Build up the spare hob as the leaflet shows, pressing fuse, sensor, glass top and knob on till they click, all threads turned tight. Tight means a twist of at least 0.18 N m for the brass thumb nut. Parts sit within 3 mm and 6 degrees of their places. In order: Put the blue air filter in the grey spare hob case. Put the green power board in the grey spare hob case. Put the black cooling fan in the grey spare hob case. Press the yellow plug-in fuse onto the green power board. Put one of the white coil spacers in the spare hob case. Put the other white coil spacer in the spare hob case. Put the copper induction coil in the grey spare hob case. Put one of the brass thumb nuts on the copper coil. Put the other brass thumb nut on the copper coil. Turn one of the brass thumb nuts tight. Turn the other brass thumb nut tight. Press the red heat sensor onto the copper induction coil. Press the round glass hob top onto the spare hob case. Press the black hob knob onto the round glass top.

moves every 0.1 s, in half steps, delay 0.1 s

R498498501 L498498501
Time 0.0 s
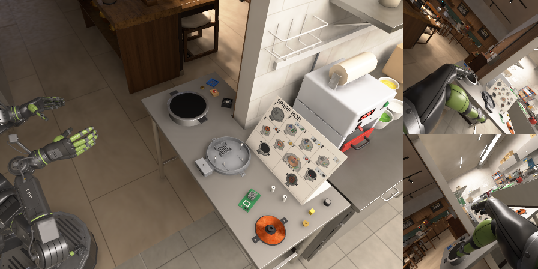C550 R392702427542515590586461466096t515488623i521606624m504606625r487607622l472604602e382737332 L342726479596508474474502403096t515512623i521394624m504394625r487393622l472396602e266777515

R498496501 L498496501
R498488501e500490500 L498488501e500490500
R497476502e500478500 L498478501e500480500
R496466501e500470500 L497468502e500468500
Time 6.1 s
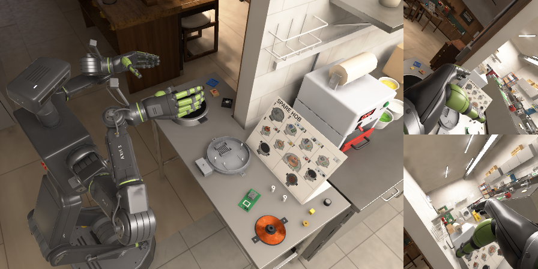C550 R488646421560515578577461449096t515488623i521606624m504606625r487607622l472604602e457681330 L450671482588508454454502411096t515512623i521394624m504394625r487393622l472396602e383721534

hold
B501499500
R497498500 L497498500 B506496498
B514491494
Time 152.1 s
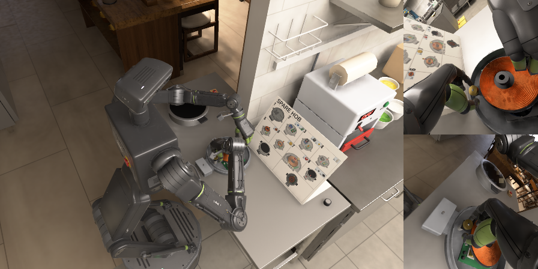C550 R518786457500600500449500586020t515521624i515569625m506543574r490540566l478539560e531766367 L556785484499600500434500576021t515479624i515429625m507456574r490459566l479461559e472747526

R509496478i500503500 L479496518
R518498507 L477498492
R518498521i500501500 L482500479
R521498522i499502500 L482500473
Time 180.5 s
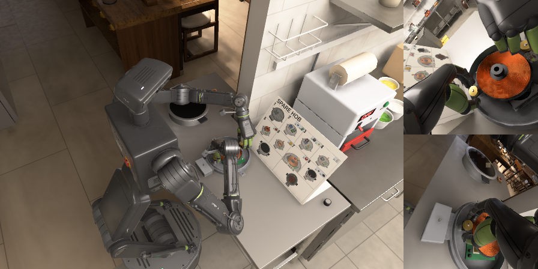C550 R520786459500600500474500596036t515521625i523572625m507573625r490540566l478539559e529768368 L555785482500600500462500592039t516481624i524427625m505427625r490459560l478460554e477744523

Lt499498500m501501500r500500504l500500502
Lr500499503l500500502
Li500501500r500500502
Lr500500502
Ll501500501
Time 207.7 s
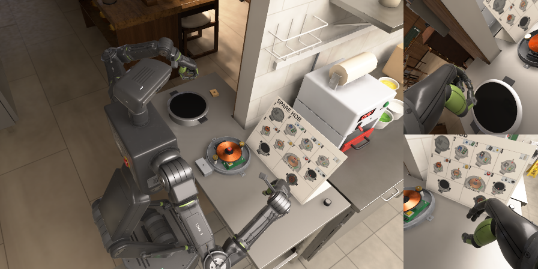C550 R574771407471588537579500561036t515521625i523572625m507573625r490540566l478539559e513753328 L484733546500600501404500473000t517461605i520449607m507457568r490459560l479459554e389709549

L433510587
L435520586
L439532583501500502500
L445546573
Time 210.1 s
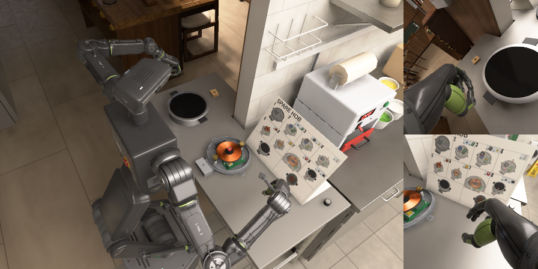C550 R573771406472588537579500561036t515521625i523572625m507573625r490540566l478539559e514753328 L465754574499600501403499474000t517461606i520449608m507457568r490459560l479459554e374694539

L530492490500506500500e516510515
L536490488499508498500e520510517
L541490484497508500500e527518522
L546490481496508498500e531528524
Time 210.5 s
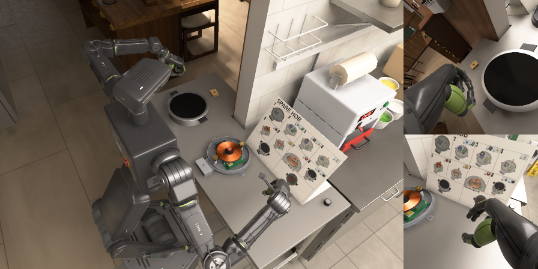C550 R573771406471588537579500561036t515521625i523572625m507573625r490540566l478539559e514753328 L472752571499600500402499479000t517461606i520449608m507457568r490459560l479459554e379698543

L548488481496508495500e530534523
L547490480494506495500e529538518
L544486479492504493500
L538488481492502493500
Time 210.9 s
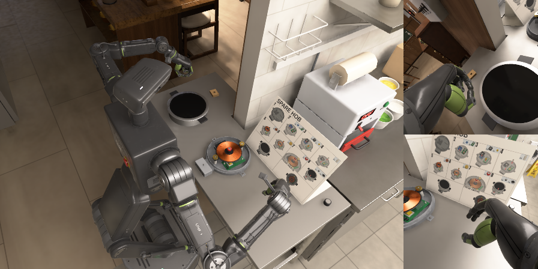C550 R574771407471588537579500561036t515521625i523572625m507573625r490540566l478539559e513753328 L483750567502600495401501483000t517461606i520449608m507457568r490459560l479459554e385706547

Re500502500 L532488486490500493500e524554512
L524490489488496491500e519564506
L514496495486492491500e516564501
L504494502486488491500e508564494
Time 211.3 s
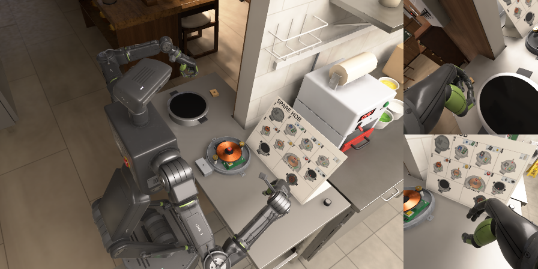C550 R574771407471588537579500561036t515521625i523572625m507573625r490540566l478539559e514753328 L489749564508599487402506481000t517461606i520449608m507457568r490459560l479459554e389718549

L492496509484486492500e504566489
L481502514482484493500e500566483
L472506519482480493500e493562478
L462508523484478495500e488556474
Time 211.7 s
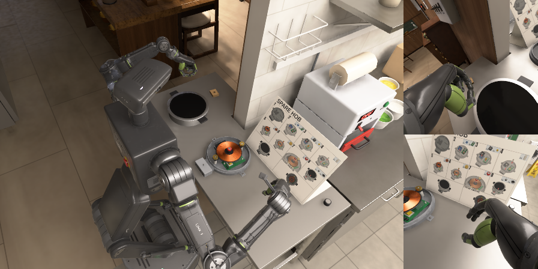C550 R574771407471588537579500561036t515521625i523572625m507573625r490540566l478539559e513753328 L486749567517596476406508468000t517461606i520449608m507457568r490459560l479459554e389732545

L455514524482478496500e487552472
L450514523483478498500e486544471
L445516523484478499500e483538470
L447516522487478500500
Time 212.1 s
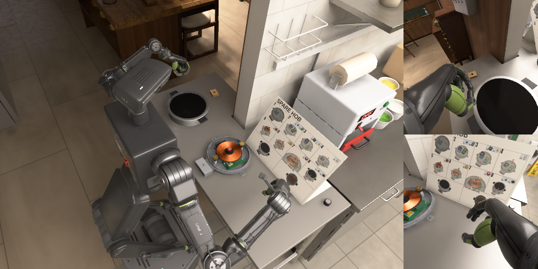C550 R574771407471588537579500561036t515521625i523572625m507573625r490540566l478539559e513753328 L476752572524591467413505451000t517461606i520449608m507457568r490459560l479459554e386743539

L449516518488480501500
L455514514491484502500
L463512510493488500500
L470508507494490502500
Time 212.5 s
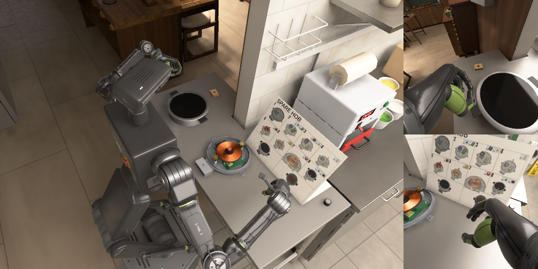C550 R573771407471588537579500561036t515521625i523572625m507573625r490540566l478539559e513753328 L466756575529589464420502440000t517461606i520449608m507457568r490459560l479459554e383748534

L481504504496494501500
hold
hold
R485490526t500498500i500502500m500502501 L498520501501500502500
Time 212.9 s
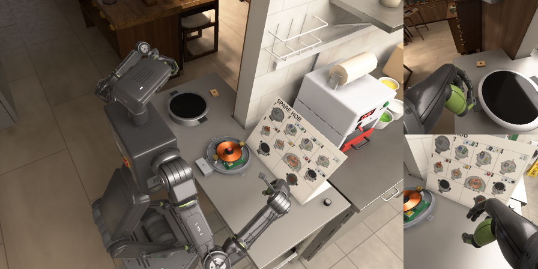C550 R573771407471588537579500561036t515521625i523572625m507573625r490540566l478539559e514753328 L464757576529588463421500438000t517461606i520449608m507457568r490459560l479459554e382749532

R466482555t500488500i500511500m500511501 L497542502t500503502i499497501m500500501r500500501l501500501
R451484579m500511500 L495560504t498512506i498484506m500500504r500500502l501501502
R445492591i500508500 L496564505t498524509i497470508m499500506l500501504
R443498597 L497562502t496526507i496471506r500500502l500501504
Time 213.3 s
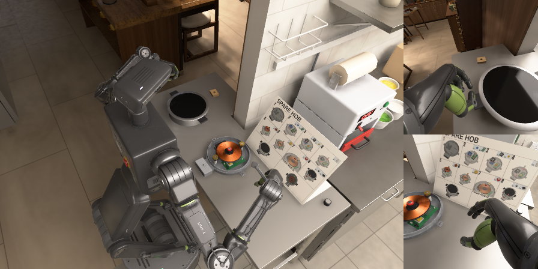C550 R565768422472589537579500561058t515510625i524583625m507583625r490540566l478539559e518754332 L463768577529588463421500438012t516472612i518433614m506457571r490459562l479460557e382753529

R441500599e527536560 L497556502t499517502m500500503r500500502
R440502597e525544574 L497548500t499508500i498494500r500500502
R442502596e521544582 L497538500r500500502
R442504596501498502500e519542588 L499522498t500501500
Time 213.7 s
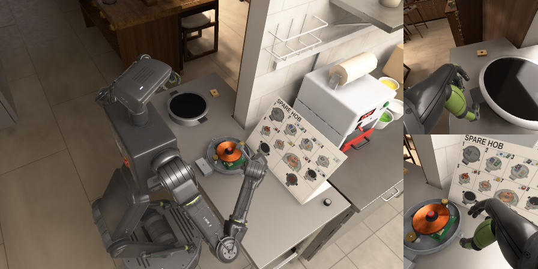C550 R552769443472589537579500561060t515509625i524584625m507584625r490540566l478539559e524763347 L463779577529588463421500438039t514490615i515416616m506457574r490459564l479461559e382757526

R442504596e513540595 Lt501500500r500501501
R441506594 Lr500501501
R441506594 L499496498
R442508593 L499496498
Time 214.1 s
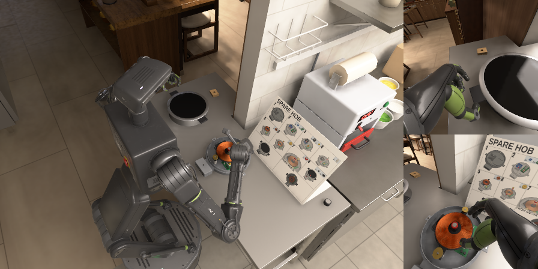C550 R540771464471588537579500562060t515509625i524584625m507584625r490540566l478539559e526771368 L463780578529588463421500438039t515490615i515416616m506457574r490460566l479461559e382757525

R442508593
R442510593
R443510595
R441510594e489500588
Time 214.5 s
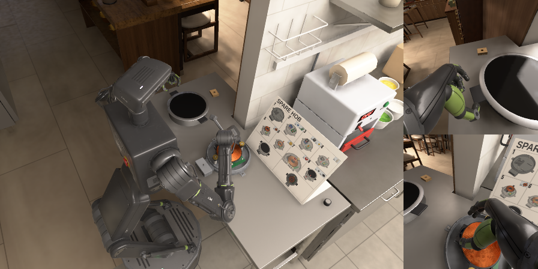C550 R528773485471588537579500562060t515509625i524584625m507584625r490540566l478539559e522775389 L463780578529588463421500438039t515490615i515416616m506457574r490460566l479461559e382757525

R442512593e498488581
R444514592e487490580
R446514588
R449514578
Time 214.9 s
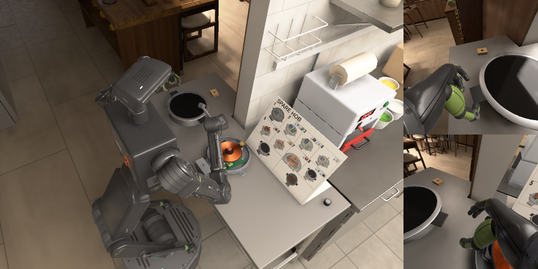C550 R516776506471588537579500562060t515509625i524584625m507584625r490540566l478539559e519773406 L463780578529588463421500438039t515490615i515416616m506457574r490460566l479461559e382757525

R456516568e483486558
R466520555e503480540
R477520540e509480528
R487512520e505488516
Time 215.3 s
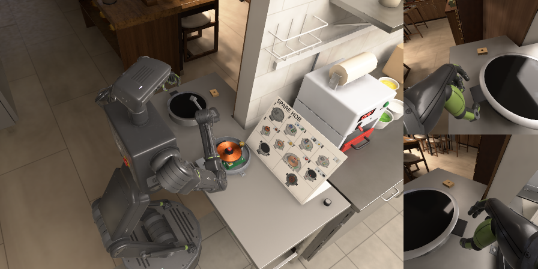C550 R508781519471589537579500562060t515509625i524584625m507584625r490540566l478539559e518769416 L462780578529588463421500438039t515490615i515416616m506457574r490460566l479461559e382757525

R495502504
hold
R499498496500498500500
hold
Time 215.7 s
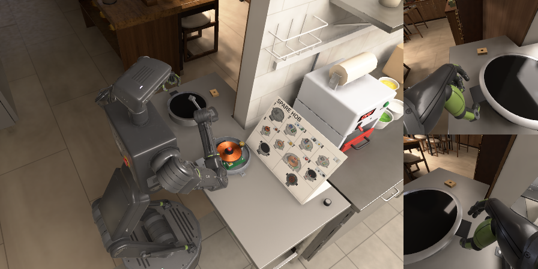C550 R507781519471588537578500562060t515509625i524584625m507584625r490540566l478539559e518769417 L463780578529588463421500438039t515490615i515416616m506457574r490460566l479461559e382757525

hold
hold
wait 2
R501496494 L499496496
hold
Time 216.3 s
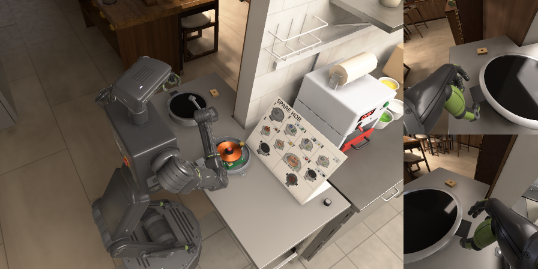C550 R508781519471588536578500562060t515509625i524584625m507584625r490540566l478539559e519769416 L463780578529588463421500438039t515490615i515416616m506457574r490460566l479461559e382757525

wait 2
Lt500501501i500499501m500500501
Lt501505505i501494506m499499512
Lt503512508i504486509m498485535
Lt497517507i505482506m499463546
